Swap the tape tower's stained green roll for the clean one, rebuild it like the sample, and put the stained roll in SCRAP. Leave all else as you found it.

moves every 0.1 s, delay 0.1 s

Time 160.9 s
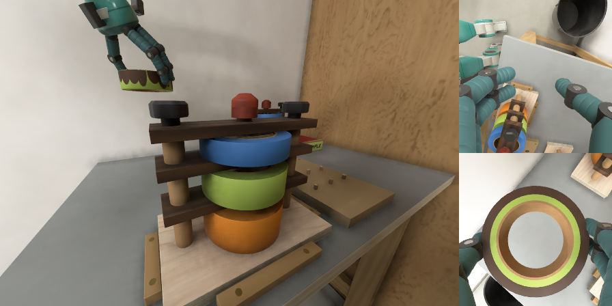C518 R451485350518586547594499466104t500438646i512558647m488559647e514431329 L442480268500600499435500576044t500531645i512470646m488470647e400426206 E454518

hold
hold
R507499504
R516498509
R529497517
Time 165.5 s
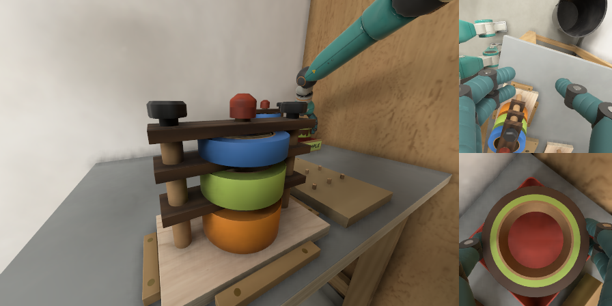C518 R580529429519586547594498465104t500438646i512558647m488559647e585450334 L442480268500600499434500576044t500531645i512470646m488470647e400426206 E454518

R497504499
R499504499500500500500
R499505500
R499505500
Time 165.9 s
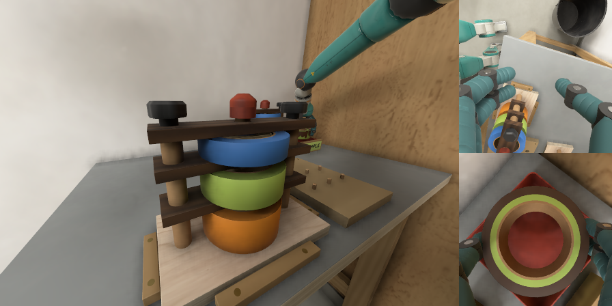C518 R579531429519586547594499465104t500438646i512558647m488559647e584451334 L442480268500600499434500576044t500531645i512470646m488470647e400426206 E454518

R500505500
R501505500
R500504500
R500504500
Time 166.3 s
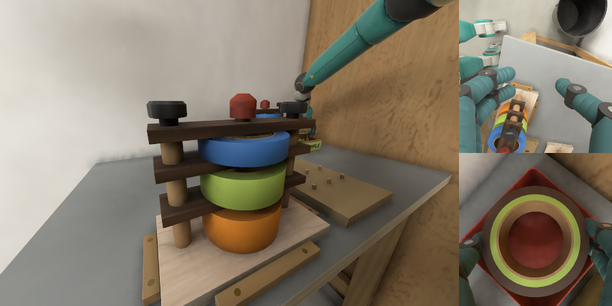C518 R579533429519586547594499465104t500438646i512558647m488559647e583452335 L442480268500600499434500576044t500531645i512470646m488470647e400426206 E454518

R500505500
R500505499
R500505499
R500505500
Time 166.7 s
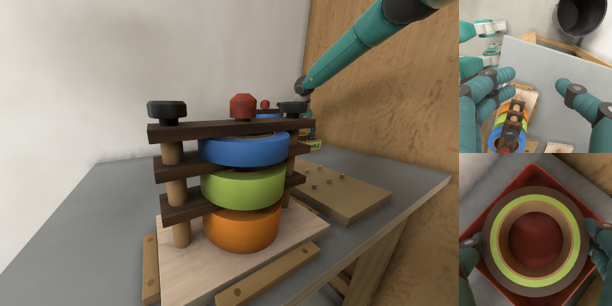C518 R579535429519586547594499465104t500438646i512558647m488559647e583452336 L442480268500600499434500576044t500531645i512470646m488470647e400426206 E454518

R500504500
R500504500
R500505500
R500505500
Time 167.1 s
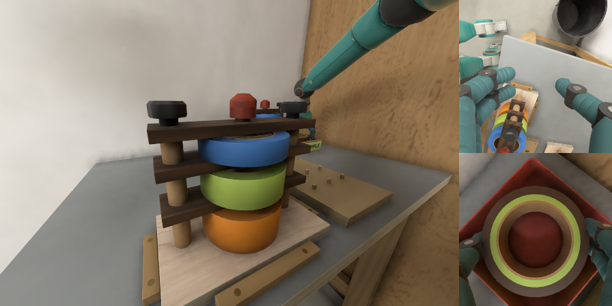C518 R579538429519586547594499465104t500438646i512558647m488559647e582453336 L442480268500600499434500576044t500531645i512470646m488470647e400426206 E454518

R500503500
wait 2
Rt500509501i500494500m500492501
R500500500t500502500i500499500m500498500
Rt500499500i500501500m500501500
R500498500t500498500i500502500m500502500
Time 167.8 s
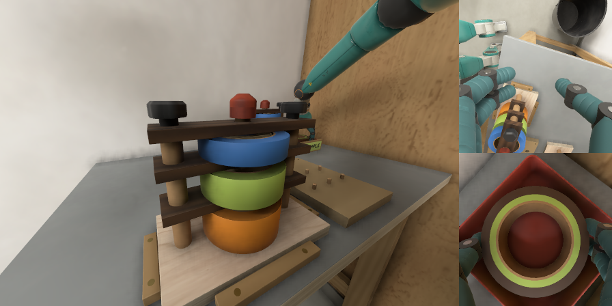C518 R579539429519586547594499465106t500437646i512559647m488560647e581454337 L442480268500600499434500576044t500531645i512470646m488470647e400426206 E454518

R500492500t500497500i500503500m500503500
R500484500t500496500i500505500m500506500
R500471499t500496500i500506500m500506500
R500459497t500498500
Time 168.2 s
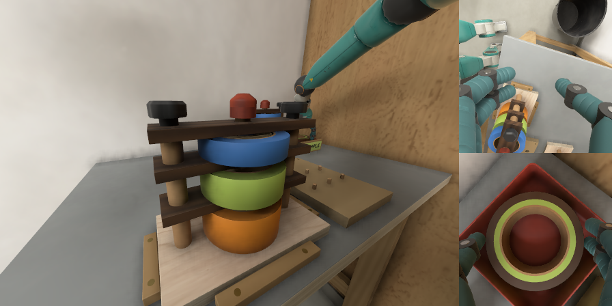C518 R579534429519586547594499465115t500432646i512564647m488565647e583452336 L442480268500600499434500576044t500531645i512470646m488470647e400426206 E454518

R500453492
R500453487i500501500
R499454482
R499456478
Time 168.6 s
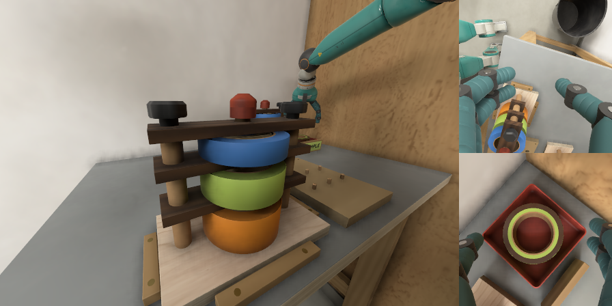C518 R579513425519586547594499465119t500431646i512567647m488568647e591447329 L442480268500600499434500576044t500531645i512470646m488470647e400426206 E454518

R499458475
R499460472e522504482
R498464473
R498470476
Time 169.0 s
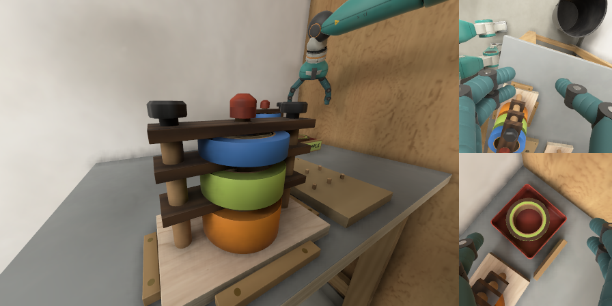C518 R578494413519586548594499465120t500431646i512567647m488568647e602446321 L442480268500600499434500576044t500531645i512470646m488470647e400426206 E454518

R499479483
R499488490
R499495496
hold
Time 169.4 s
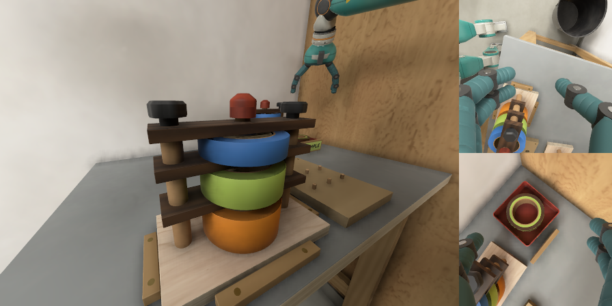C518 R578486407519586548594499465120t500431646i512567647m488568647e606448316 L442480268500600499434500576044t500531645i512470646m488470647e400426206 E454518

hold
hold
hold
hold
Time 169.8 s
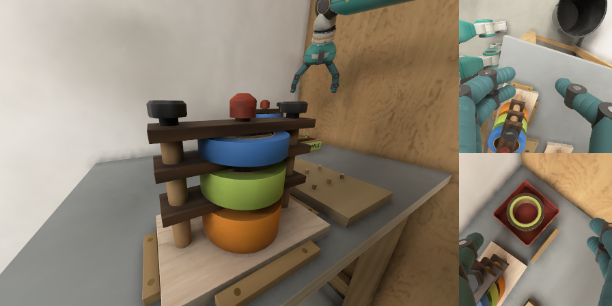C518 R578486407519586547594499465120t500431646i512567647m488568647e606448316 L442480268500600499434500576044t500531645i512470646m488470647e400426206 E454518

hold
hold
hold
hold
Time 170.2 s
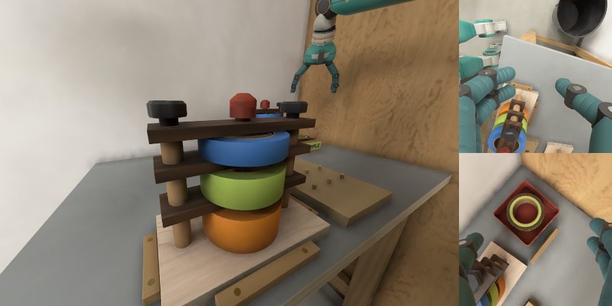C518 R578486407519586547594499465120t500431646i512567647m488568647e606448317 L442480268500600499434500576044t500531645i512470646m488470647e400426206 E454518

done
